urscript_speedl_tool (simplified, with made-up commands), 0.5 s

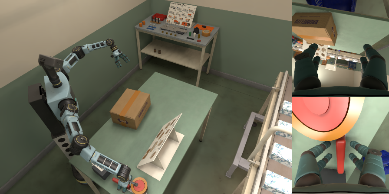R -218 1299 456, -11 99 5, -41 0 -91, 45, tips 19 -31 131, 19 31 131, -19 31 131, -19 -31 131. L -269 1022 1440, 48 75 -45, 51 18 84, 109, tips 19 63 131, 19 -62 131, -19 -63 131, -19 63 131. Base. Camera 1338, -4 72 70, 100 6 0

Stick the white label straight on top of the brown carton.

right: speedl(in_tool([-0.010, -0.001, -0.075, 0.00, 0.00, 0.00]), a=5)
right: rq_move(152)
right: set_thumb([0.000, 0.000, 0.000])
right: set_index([0.000, 0.000, 0.000])
right: set_middle([0.000, 0.000, 0.000])
right: set_ring([0.000, 0.000, 0.000])
left: speedl(in_tool([-0.001, 0.000, 0.001, 0.00, 0.00, 0.00]), a=5)
left: rq_move(5)
left: set_thumb([0.000, 0.000, 0.000])
left: set_index([0.000, 0.000, 0.000])
left: set_middle([0.000, 0.000, 0.000])
left: set_ring([0.000, 0.000, 0.000])
set_base([0.000, 0.000, 0.000])
